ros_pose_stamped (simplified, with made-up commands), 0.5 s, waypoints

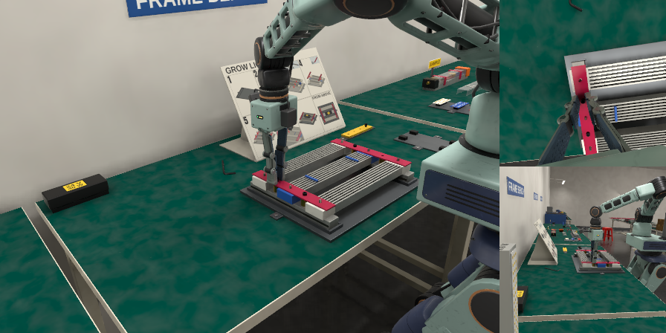R 421 210 879, -1 1 -100, 12 -99 -1, 18. Base. Camera -203 784 1302, 71 -56 -43, -64 -77 -5
pose: {position: {x: 0.4215, y: 0.2099, z: 0.8787}, orientation: {x: -0.998, y: -0.062, z: 0.006, w: 0.004}}
gripper: {position: 0.0176}
base: {forward: 0.0000, left: 0.0000, turn_left: 0.000}

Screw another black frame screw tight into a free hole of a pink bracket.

pose: {position: {x: 0.4214, y: 0.2095, z: 0.8805}, orientation: {x: -0.803, y: -0.596, z: 0.002, w: 0.009}}
gripper: {position: 0.0183}
base: {forward: -0.0002, left: 0.0001, turn_left: 0.000}
